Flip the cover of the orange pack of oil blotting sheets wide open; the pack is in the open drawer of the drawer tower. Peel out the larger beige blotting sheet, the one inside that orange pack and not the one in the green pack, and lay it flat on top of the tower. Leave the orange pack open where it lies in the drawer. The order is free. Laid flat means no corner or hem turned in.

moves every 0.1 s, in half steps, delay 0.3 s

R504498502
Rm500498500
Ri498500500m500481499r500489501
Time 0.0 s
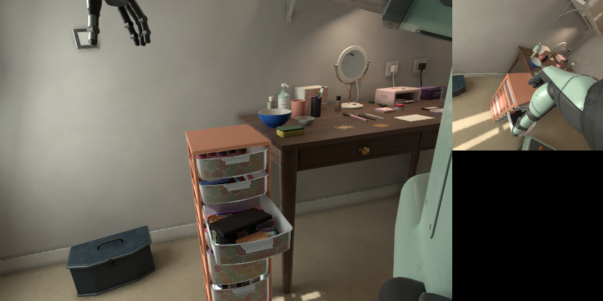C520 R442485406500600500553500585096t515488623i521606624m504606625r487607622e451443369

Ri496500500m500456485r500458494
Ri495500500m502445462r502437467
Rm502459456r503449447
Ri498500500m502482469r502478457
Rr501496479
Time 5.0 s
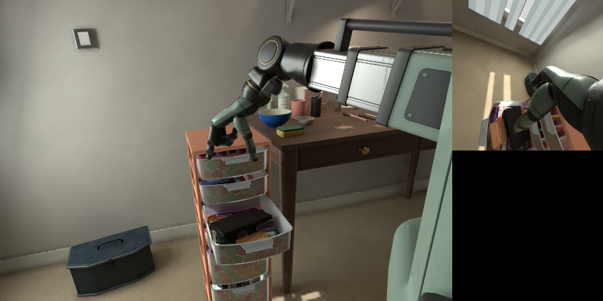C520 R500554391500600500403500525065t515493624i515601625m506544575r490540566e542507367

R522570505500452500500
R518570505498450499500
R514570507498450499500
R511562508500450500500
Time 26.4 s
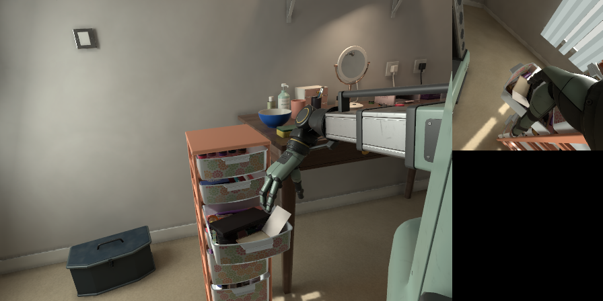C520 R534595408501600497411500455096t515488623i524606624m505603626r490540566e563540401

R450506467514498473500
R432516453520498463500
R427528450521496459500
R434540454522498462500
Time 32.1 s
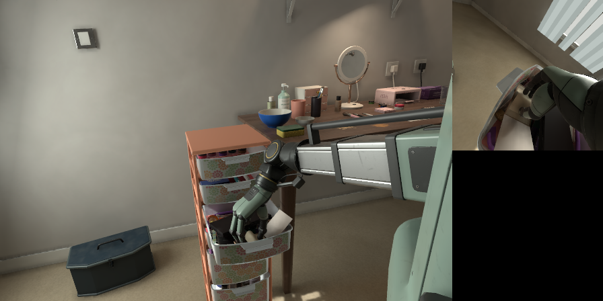C520 R510613394501600494408499461026t516527623i523567625m506568624r490540566e544556390

Rt500503500i500494499m500498501r500500497
Rt499498502i500496500m500500501r500501497
Rt499496503i500497500m500500501
Rt498494503i500498500m500501501r500501497
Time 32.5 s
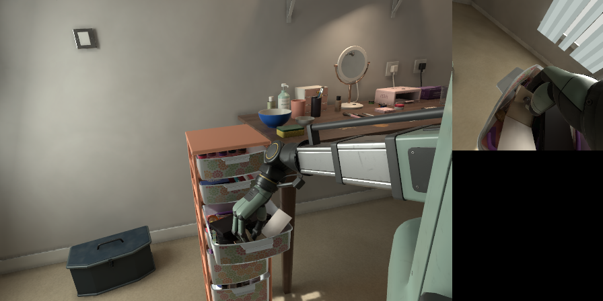C520 R510613394501600494408498461000t517546618i523558623m506556621r490540561e544556390

Rt499494503i500499501m500501502r500501498
Rt499495502i500500501r500501499
Rt499496502i500501501m501501501r500500502
Rr500499503
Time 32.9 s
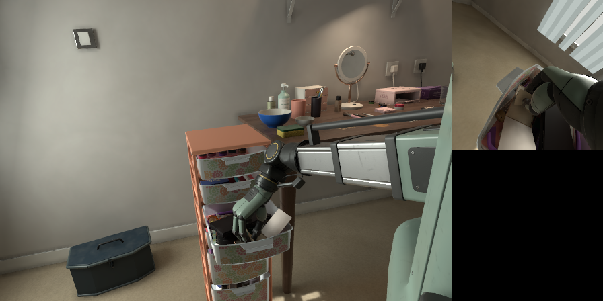C520 R510613394501600494408498461000t516542621i523556624m506556623r490541558e544556390

Rt500497501r500499504
Rt500496501m500500501r500499504
hold
Rr500500503
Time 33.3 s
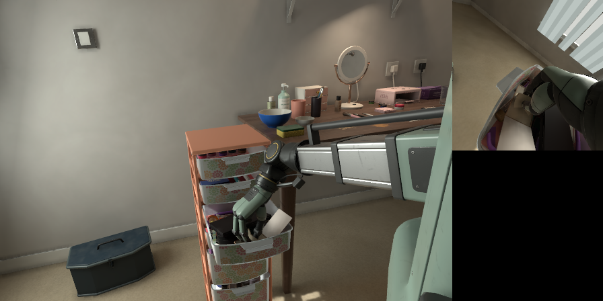C520 R510613394501600494408498461004t515539623i523556625m506557624r490542559e544556390

Ri501500500r500500502
hold
Rr500500501
hold
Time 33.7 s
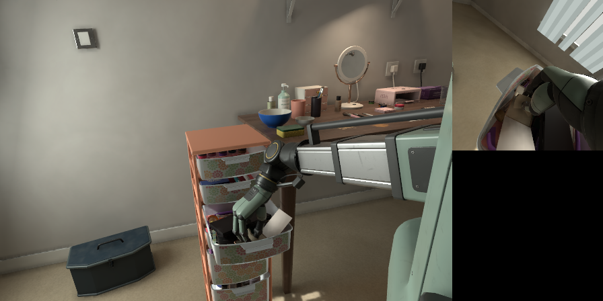C520 R510613394501600494408498461005t515537623i523557625m506557625r490541563e544556390

hold
hold
hold
R502498501
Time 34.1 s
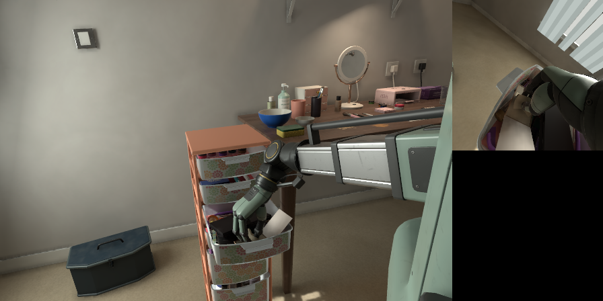C520 R510613394501600494408498461006t515536624i524557625m506557625r490541565e544556390

R502486501e498488499
R503468499e500468500
R503446499e501448498
R503432499e501434498
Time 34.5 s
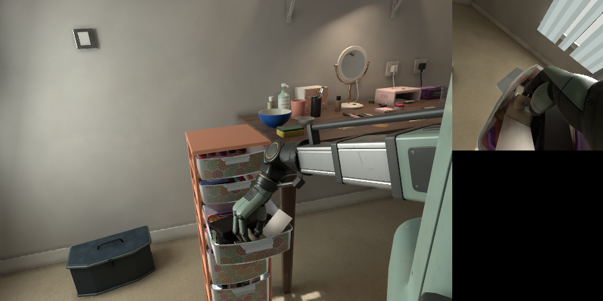C520 R510613394501600494408498461006t515536624i524557625m506557625r490541565e544556390

R502424501e500428500
R502428501e500432500
R502434501e500436500
R502438501e500440500
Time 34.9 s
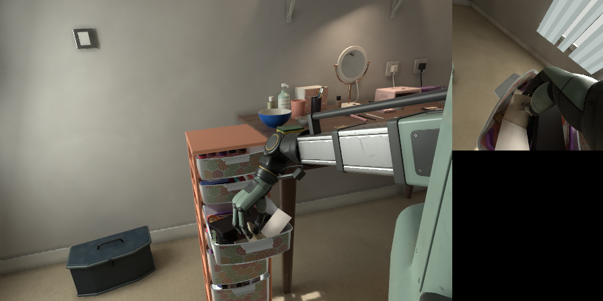C520 R510606394501600494408498461007t515535624i524557625m506557625r490541565e544549390

R502442501e500444500
R502454501e498452499
R503470499
hold
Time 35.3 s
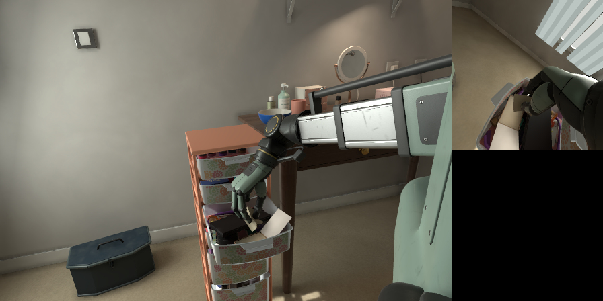C520 R510594394501600494408498461007t515535624i524557625m506557625r490541565e544538390

hold
hold
R500470500
R500440500
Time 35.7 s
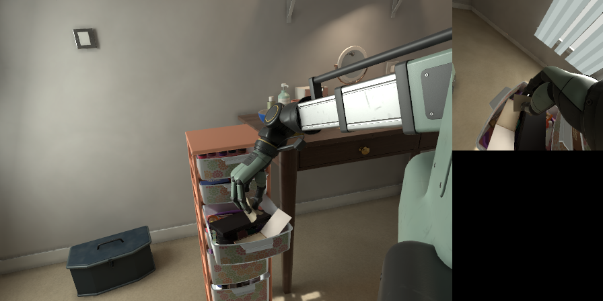C520 R510589394501600494408498461007t515535624i524557625m506557625r490541565e544532390

R500408504502500501500
R499392506
R499382511
R496380516
